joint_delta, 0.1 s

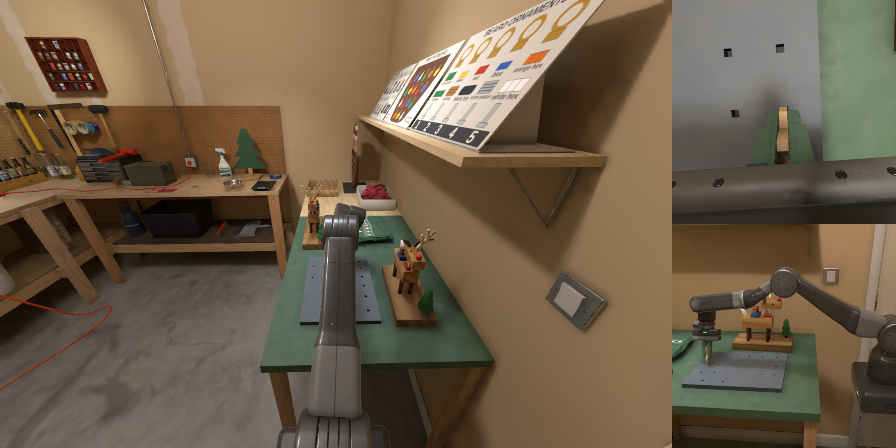R joints 3 72 25 16 84 84, 800 -45 51, 0 28 -96, 100 2 0, 8. Torso joints 483. Base. Camera -75 -2 693, 88 -2 -47, -2 -100 0

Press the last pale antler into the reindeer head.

R501472506494523465492 B500500500
